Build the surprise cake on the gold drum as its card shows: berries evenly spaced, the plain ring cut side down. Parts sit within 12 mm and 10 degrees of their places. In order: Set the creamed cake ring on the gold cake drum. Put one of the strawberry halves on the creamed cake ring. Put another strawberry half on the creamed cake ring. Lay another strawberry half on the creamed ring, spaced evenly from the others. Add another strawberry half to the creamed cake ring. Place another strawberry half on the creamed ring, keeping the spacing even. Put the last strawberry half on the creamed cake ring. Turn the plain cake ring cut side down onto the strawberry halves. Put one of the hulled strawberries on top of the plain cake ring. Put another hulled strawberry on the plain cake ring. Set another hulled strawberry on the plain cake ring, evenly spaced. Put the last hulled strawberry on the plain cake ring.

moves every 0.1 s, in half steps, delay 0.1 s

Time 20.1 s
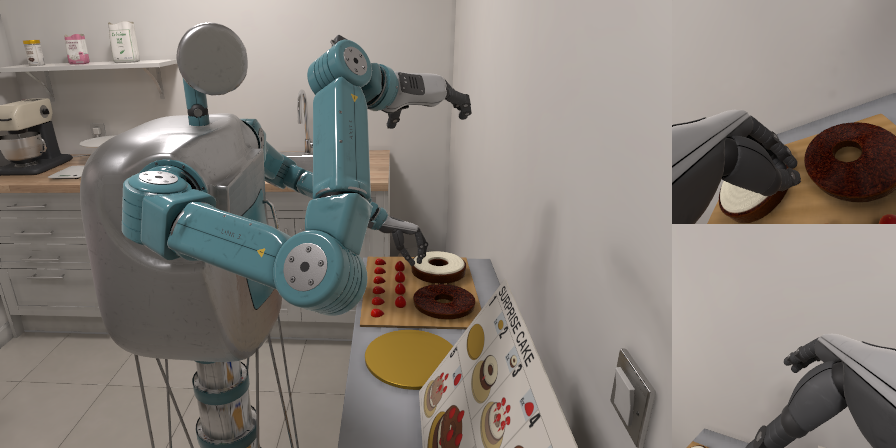C521 R537538470522562575597480487096t515488623i521606624m504606625e493571392 L548653569527593475405522478004t515460625i521444626m504439626e454600618

L503500513t500510500i500491499m500497500
L507502531t500516500i500487499m500490500
L512504552t500519500i500482500m500486500
L515506572t500519500i500480500m500485500
L518506579500500502500t500519500i500480500m500483500
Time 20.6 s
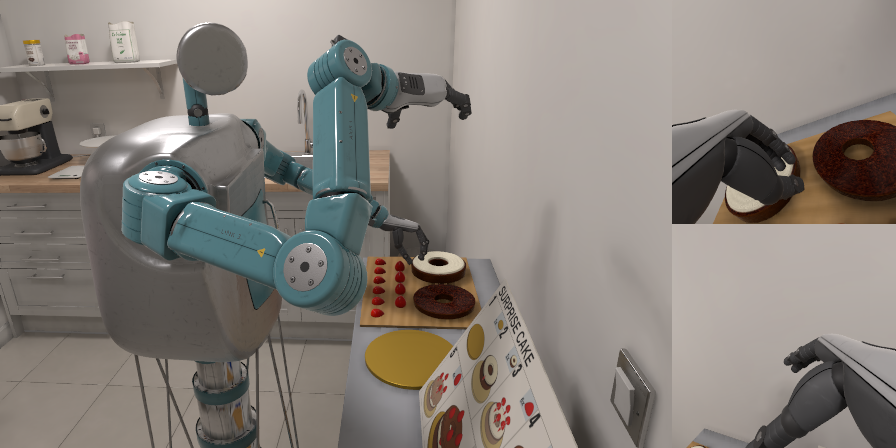C521 R537538470522562575597480487096t515488623i521606624m504606625e493571392 L550653575527593475405522478024t515473625i521434626m504433626e454596620

L518506579t500515500i500485499m500485500
L515504564
L511504548t500504499
L506502526
Li500499500
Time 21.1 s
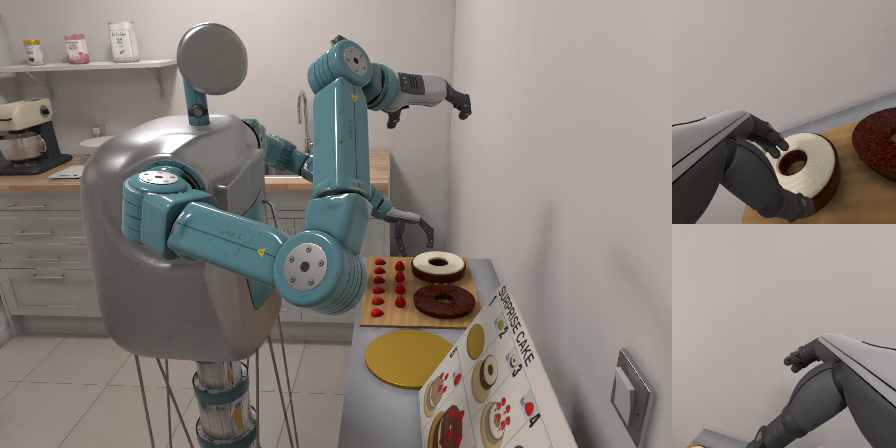C521 R537538470522562575597480487096t515488623i521606624m504606625e493571392 L554655593526593475405521478064t515493625i521413626m504413626e455588624

hold
hold
L502520499
L505542495
L508558492
